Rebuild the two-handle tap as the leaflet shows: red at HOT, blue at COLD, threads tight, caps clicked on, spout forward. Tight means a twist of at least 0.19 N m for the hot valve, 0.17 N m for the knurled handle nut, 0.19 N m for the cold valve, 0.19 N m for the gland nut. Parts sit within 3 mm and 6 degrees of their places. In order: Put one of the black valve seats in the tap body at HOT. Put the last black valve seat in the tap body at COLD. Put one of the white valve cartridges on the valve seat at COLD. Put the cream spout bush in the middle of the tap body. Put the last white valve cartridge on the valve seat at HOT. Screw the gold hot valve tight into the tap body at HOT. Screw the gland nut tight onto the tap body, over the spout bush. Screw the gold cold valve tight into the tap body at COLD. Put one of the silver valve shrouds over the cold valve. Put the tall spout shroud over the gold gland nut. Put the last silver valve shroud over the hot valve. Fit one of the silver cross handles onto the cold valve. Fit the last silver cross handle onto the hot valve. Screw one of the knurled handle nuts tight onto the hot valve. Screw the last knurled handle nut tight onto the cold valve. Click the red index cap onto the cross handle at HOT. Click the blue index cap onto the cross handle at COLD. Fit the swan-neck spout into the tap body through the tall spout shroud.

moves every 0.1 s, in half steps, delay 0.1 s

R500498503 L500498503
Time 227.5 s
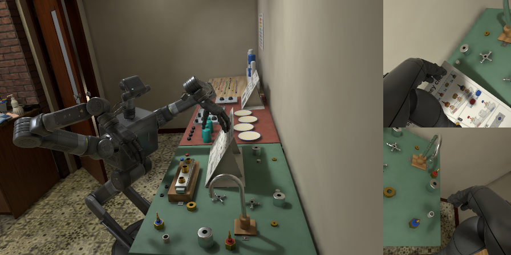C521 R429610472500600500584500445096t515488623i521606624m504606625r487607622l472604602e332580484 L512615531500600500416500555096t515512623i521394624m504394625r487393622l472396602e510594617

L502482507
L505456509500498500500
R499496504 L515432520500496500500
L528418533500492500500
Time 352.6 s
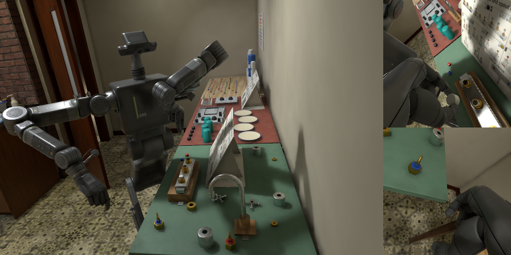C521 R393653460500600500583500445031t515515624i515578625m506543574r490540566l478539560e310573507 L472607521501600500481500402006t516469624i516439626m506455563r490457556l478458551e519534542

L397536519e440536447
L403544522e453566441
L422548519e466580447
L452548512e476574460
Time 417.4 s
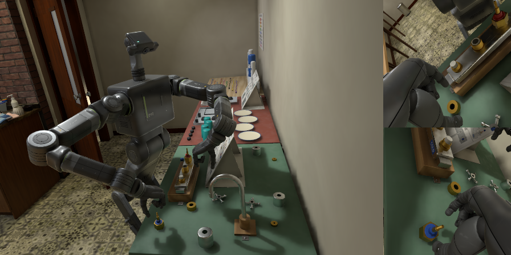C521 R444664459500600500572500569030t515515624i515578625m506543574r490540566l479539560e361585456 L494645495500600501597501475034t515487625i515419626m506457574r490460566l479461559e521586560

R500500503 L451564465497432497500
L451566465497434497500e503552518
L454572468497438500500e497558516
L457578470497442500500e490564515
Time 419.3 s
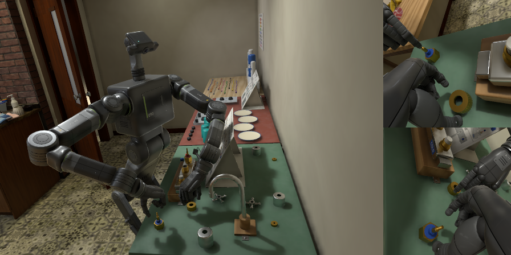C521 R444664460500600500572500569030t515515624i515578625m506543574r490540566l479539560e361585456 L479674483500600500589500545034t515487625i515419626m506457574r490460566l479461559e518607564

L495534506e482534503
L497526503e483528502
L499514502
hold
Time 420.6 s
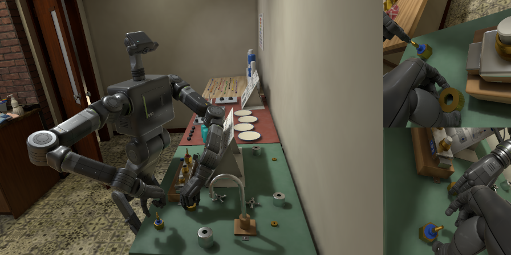C521 R444664460500600500572500569030t515515624i515578625m506543574r490540566l479539560e361585456 L478681484500600500589500545023t515480625i515427626m507457574r490460566l479461559e515613565

Lt501485497i502516496m500500497r500500497l501500497
Lt501479495i502520494
Li502519495m500500497r500500497l501499497
Lt502479495m500500497r500500497l501499497
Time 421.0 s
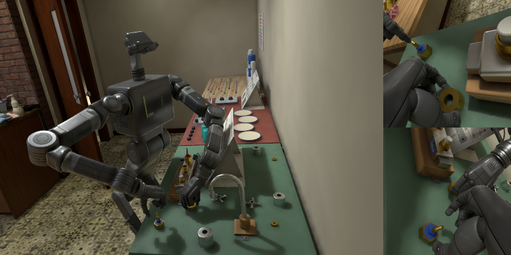C521 R444664460500600500572500569030t515515624i515578625m506543574r490540566l479539560e361585456 L478681484500600500589500545021t514479624i515430625m507457571r490460563l479461557e515613565

Lm500500497r500500497
Lm500500497r500500497l500500498
hold
L500492503m500500497r500499497l500500498
L505468507500508500500
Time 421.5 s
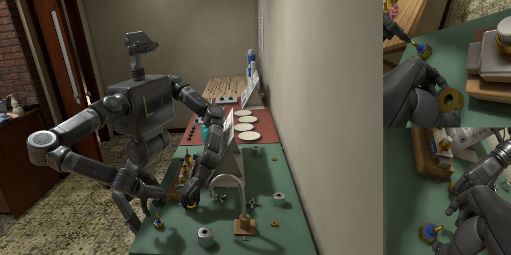C521 R444664460500600500572500569030t515515624i515578625m506543574r490540566l479539560e361585456 L478681484500600500589500545021t514479624i515429625m507456567r490460559l479460554e515613565

L514444511500518500500m500500497l500499498
L524434522499534502500
L528436533500550500500m500499498r499499499l500499499
L526444541500558500500
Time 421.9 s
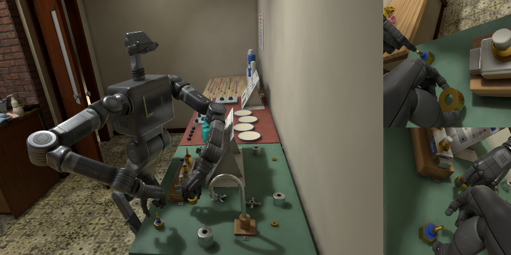C521 R444664460500600500572500569030t515515624i515578625m506543574r490540566l479539560e361585456 L481672486500600500594500533021t514479624i515429625m507456564r490459557l479459551e518608565

L521452548502562501500
R499498504 L513458554502562501500r500498499l500499500
L503462559500562500500
L497466564500562500500
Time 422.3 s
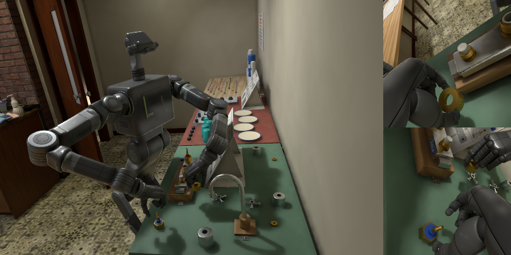C521 R444664460500600500572500569030t515515624i515578625m506543574r490540566l479539560e361585456 L485662495500600500600500491021t514479624i515429625m507455563r490458556l478459551e520603564

L490470569503560500500
L484472574503558500500
L477476576501558498500
L470480579500556500500
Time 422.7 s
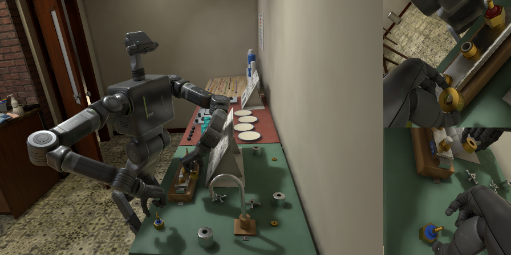C521 R444664460500600500572500569030t515515624i515578625m506543574r490540566l479539560e361585456 L484656509500600499586500449021t514479624i515429625m507455563r490457556l478458551e523599566

L464482579502554501500
L460486581503552500500
L461492577503546500500
L469504557502534501500
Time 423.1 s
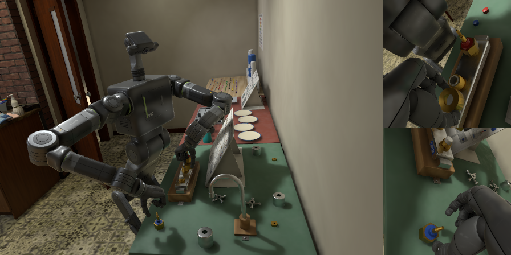C521 R444664460500600500572500569030t515515624i515578625m506543574r490540566l479539560e361585456 L477652525500600499560499420021t514479624i515429625m507455563r490457556l478458551e526597569

L481514536502520501500
R502498501 L491512518
L495506506500502500500
L499500502
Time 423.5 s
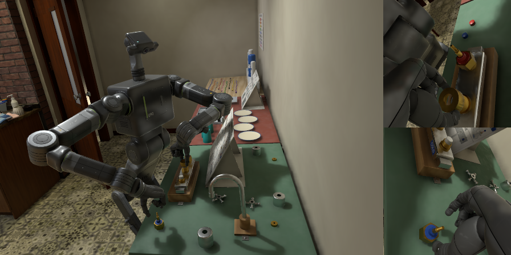C521 R444664460500600500572500569030t515515624i515578625m506543574r490540566l479539560e361585456 L473654533500600500546500411021t514479624i515429625m507455563r490457556l478458551e526598570

hold
L500498503
L497500503
L496502505
L496504505
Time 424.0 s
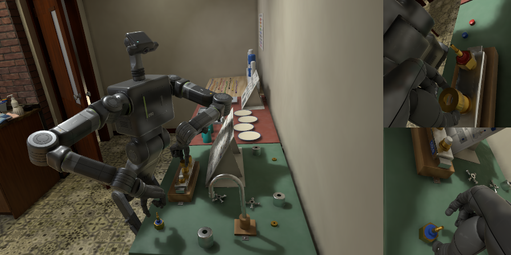C521 R444664460500600500572500569030t515515624i515578625m506543574r490540566l479539560e361585456 L472655533500600500546500411021t514479624i515429625m507455563r490457556l478458551e526598569

L497506503
L499506502
L500506503
L500506503
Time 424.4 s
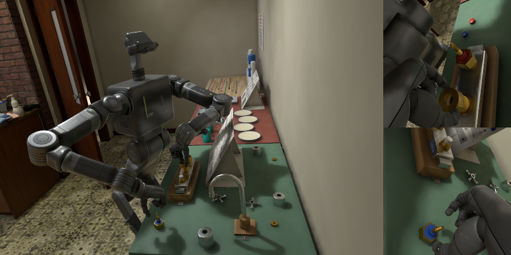C521 R444664460500600500572500569030t515515624i515578625m506543574r490540566l479539560e361585456 L472656533500600500546500411021t514479624i515429625m507455563r490457556l478458551e526599569

L500508503
L500508503
L500496503
Lt503481496
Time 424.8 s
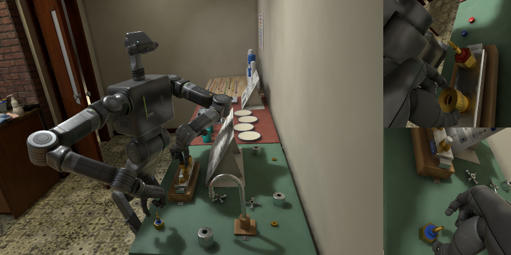C521 R444664460500600500572500569030t515515624i515578625m506543574r490540566l479539560e361585456 L472657533500600499546499411021t514478624i515429625m507455563r490457556l478458551e526600569

hold
hold
hold
hold
Lt503476494i503524493
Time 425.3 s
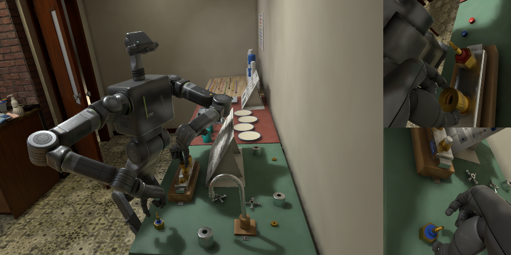C521 R444664460500600500572500569030t515515624i515578625m506543574r490540566l479539560e361585456 L472657533500600500546500411021t515478624i515429625m507455563r490457556l478458551e526600569

L499500502t503475493
Lt503474493i504526492
L500500500
hold
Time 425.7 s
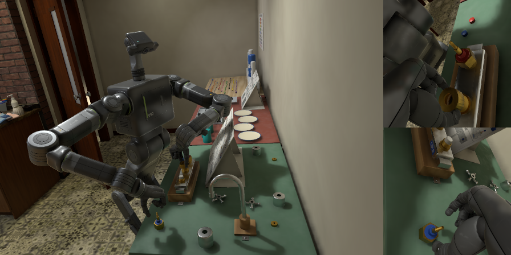C521 R444664460500600500572500569030t515515624i515578625m506543574r490540566l479539560e361585456 L472657533500600500546500411021t516478624i514429625m507455563r490457556l478458551e526600569

L502500501
L503500503
hold
L502500504
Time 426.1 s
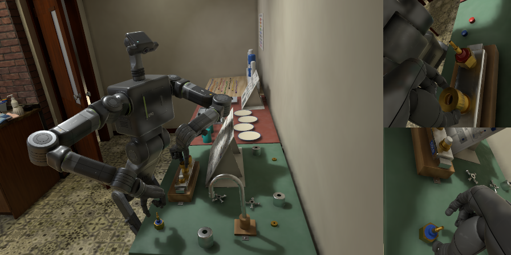C521 R444664460500600500572500569030t515515624i515578625m506543574r490540566l479539560e361585456 L472657533500600500546500411021t515478624i515429625m507455563r490457556l478458551e526600569

hold
hold
L499500504
L497500503
hold
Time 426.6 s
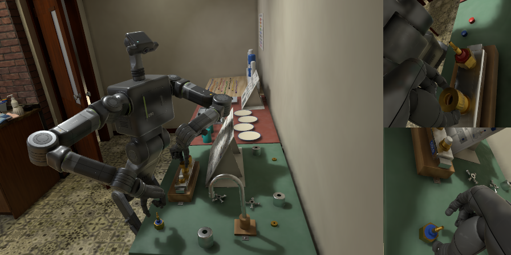C521 R444664460500600500572500569030t515515624i515578625m506543574r490540566l479539560e361585456 L472657533500600500546500411021t515478624i515430625m507455563r490457556l478458551e526600570

hold
L502498501
hold
hold
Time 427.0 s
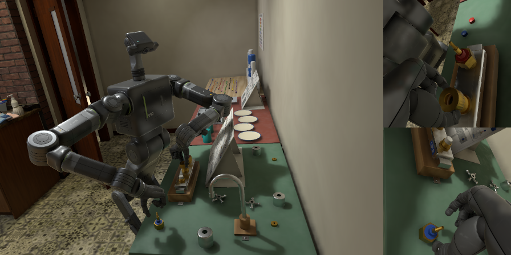C521 R444664460500600500572500569030t515515624i515578625m506543574r490540566l479539560e361585456 L472657533500600500546500411021t515478624i515430625m507455563r490457556l478458551e526600569

hold
L500502503
L500506503
L500498503
hold
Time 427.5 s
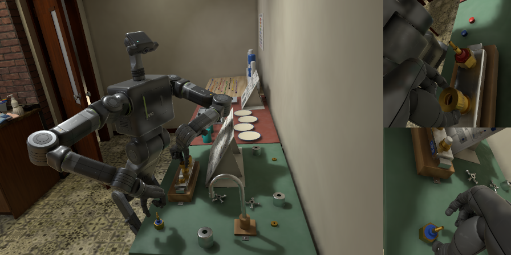C521 R444664460500600500572500569030t515515624i515578625m506543574r490540566l479539560e361585456 L472657533500600500546500411021t515478624i515430625m507455563r490457556l478458551e526600569

hold
hold
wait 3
Lt502472492i504527491
L500500500t502471491i504528490
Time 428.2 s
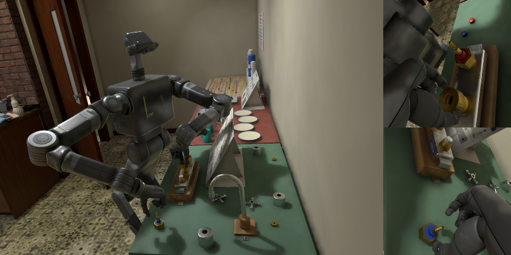C521 R444664460500600500572500569030t515515624i515578625m506543574r490540566l479539560e361585456 L472657533500600500546500411021t515478624i516430625m507455563r490457556l478458551e526600569

hold
L500502503
hold
L500500503
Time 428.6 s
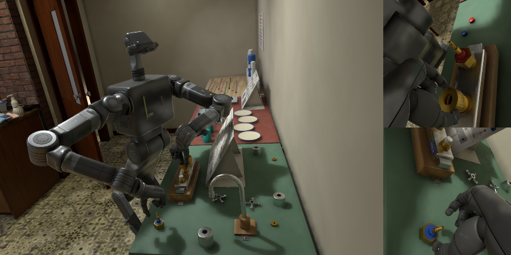C521 R444664460500600500572500569030t515515624i515578625m506543574r490540566l479539560e361585456 L472657533500600500546500411020t514478624i515429625m507455563r490457556l478458551e526600569

hold
L500498503
L499496504
hold
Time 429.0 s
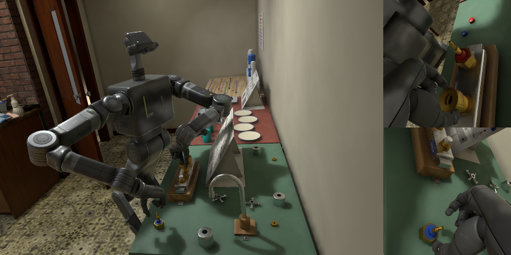C521 R444664460500600500572500569030t515515624i515578625m506543574r490540566l479539560e361585456 L472657533500600500546500411020t514478624i515430625m507455563r490457556l478458551e526600569

L502496501
L504496501
hold
L502500501
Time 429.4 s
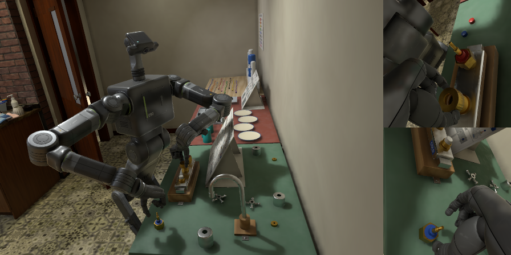C521 R444664460500600500572500569030t515515624i515578625m506543574r490540566l479539560e361585456 L472657533500600500546500411020t514478624i515430625m507455563r490457556l478458551e526599570

hold
L499502502
hold
L500502503
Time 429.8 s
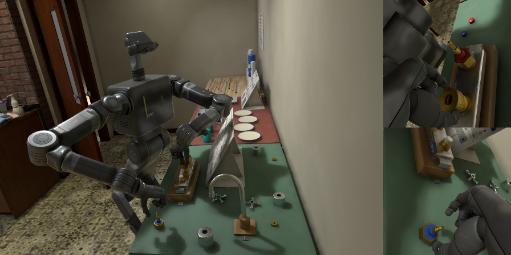C521 R444664460500600500572500569030t515515624i515578625m506543574r490540566l479539560e361585456 L472657533500600500546500411020t514478624i515430625m507455563r490457556l478458551e526600569

hold
hold
L499500504t505471491i504528491
L497500503
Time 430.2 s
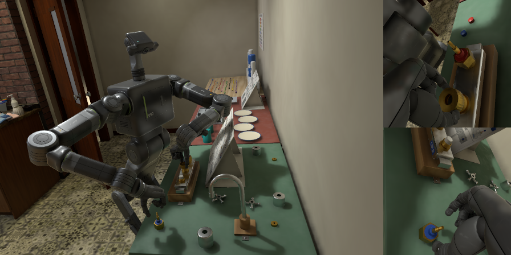C521 R444664460500600500572500569030t515515624i515578625m506543574r490540566l479539560e361585456 L472657533500600500546500411020t514478624i515430625m507455563r490457556l478458551e526600570

L499502502
hold
L500502503
hold
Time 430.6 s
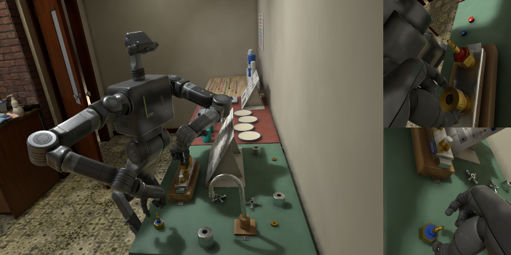C521 R444664460500600500572500569030t515515624i515578625m506543574r490540566l479539560e361585456 L472658533500600500546500411021t516478624i517430625m507455563r490457556l478458551e526600569

L499500504
L500502503502500501500
hold
L500504503
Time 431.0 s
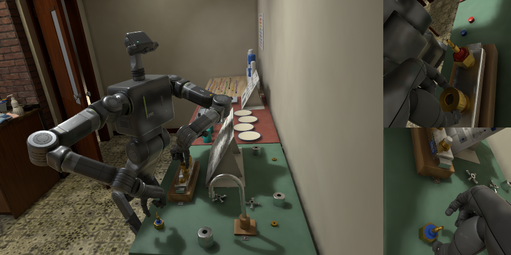C521 R444664460500600500572500569030t515515624i515578625m506543574r490540566l479539560e361585456 L472658533499600501546501411021t516478624i517430625m507455563r490457556l478458551e525600569

L500504503502500501500
L500502503
hold
L500500503
hold
L500498503
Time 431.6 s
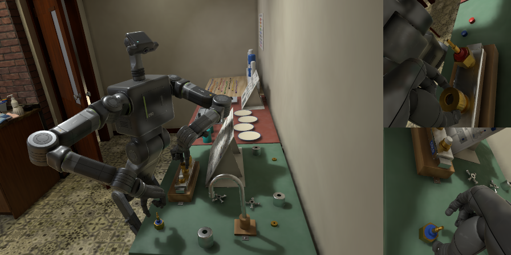C521 R444664460500600500572500569030t515515624i515578625m506543574r490540566l479539560e361585456 L472658533499600501546502411021t516478624i517430626m507455563r490457556l478458551e525601569

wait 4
L497500503498544499500t503472492i502526491
L497500503497588497500t504474493i502524492
L496500502497608497500t503475493i502523493e453498449
L496500502498608499500t501477494i503522494
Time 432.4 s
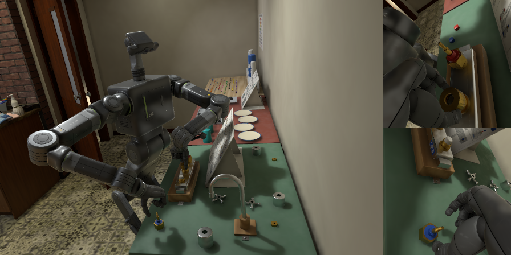C521 R445664460500600500572500569030t515515624i515578625m506543574r490540566l479539560e361585456 L472658533500600500517500401021t518479624i515430625m507455563r490457556l478458551e522599564

L497498500500610500500t499478494i503521494
L497498500500612500500t497478494e472476467
L496500502500610500500t496479495
L496500502500610500500t496480495e491478485
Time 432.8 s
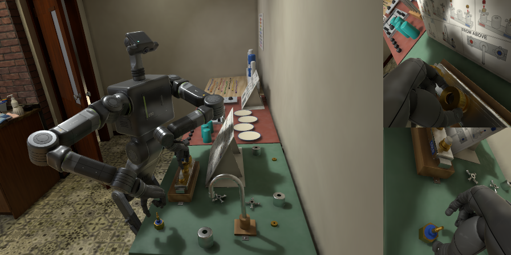C521 R444664460500600500572500569030t515515624i515578625m506543574r490540566l479539560e361585456 L472658533500600500442500418020t520477624i514429625m507455563r490457556l478458551e515596557

L496500502500612500500e501484496
L495500503499610502500e512500510
L495500503499610502500e525512526
L495500503499612502500t498483495e538520541
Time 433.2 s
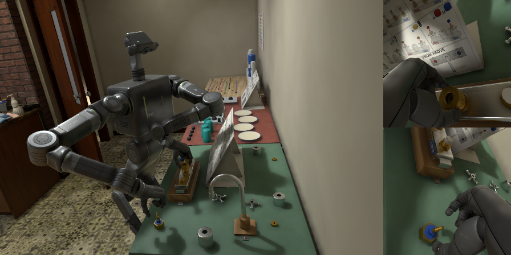C521 R444664460500600500572500569030t515515624i515578625m506543574r490540566l479539560e361585456 L472658533500600500401500484020t517476624i514427626m507455563r490457556l478458551e516593557

L493500505499610502500e550526559
L495500506499612502500e559510571
L495500506499612502500e561464568
L495498506499612502500e561430568
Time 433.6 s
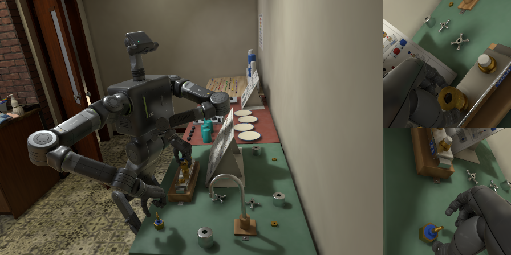C521 R445664460500600500572500569030t515515624i515578625m506543574r490540566l479539560e361585456 L472659533500600500425500566020t515476624i514427626m507455563r490457556l478458551e529593571

L495498506500612503500e563436587
L495500506500604503500t501487497i503518496e553444587
L497498507499566502500t501496499i501506499e528464554
L498498506499520502500t501500500i500499500
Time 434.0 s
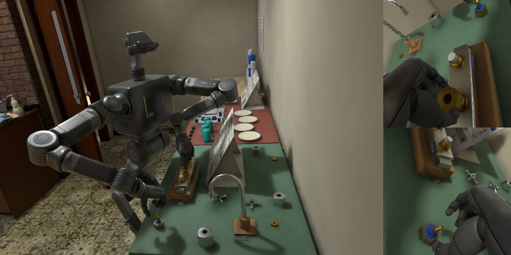C521 R445664460500600500572500569030t515515624i515578625m506543574r490540566l479539560e361585456 L472659533501600500483500599020t513476624i514427625m507455563r490457556l478458551e538583583

L497498503500462503500t501501500i500499500
L499498502500416503500t501502500i500499500
L499498502500392500500t501503500i500499500
L500498503500388500500t500506500i500496500m500500502r500501501l500501501e433576420
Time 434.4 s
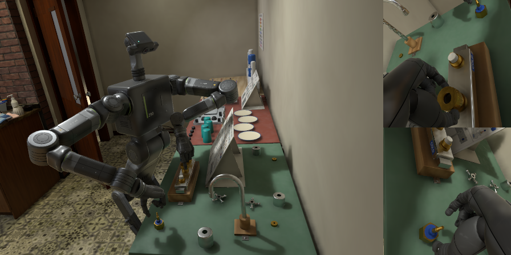C521 R444664460500600500572500569030t515515624i515578625m506543574r490540566l479539560e361585456 L472658534500600500457500590024t514478624i514423626m507455563r490457556l478458551e533594578

L500498503500390500500i501497500m500501506r500501502l500500503e432548422
L502498501501396498500t501504501m500502507r500502506l500501504e435512424
L499498502501396498500i501500500m500501507r500501504l501502506e439474422
L500498500501390498500i500501500m500500505r500501507e446456430
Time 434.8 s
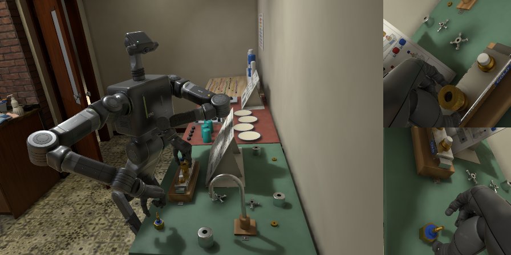C521 R444664460500600500572500569030t515515624i515578625m506543574r490540566l479539560e361585456 L472659534499600500410499543030t514483624i515420626m507457568r490458559l478458554e523599566

L502498501501386498500t500501500l500500502e458466450
L502496501500388500500i500501500m500499502r500501503l500500502e473488473
L502498501500388500500r500500501e486506489
L502498501500388500500r500500501
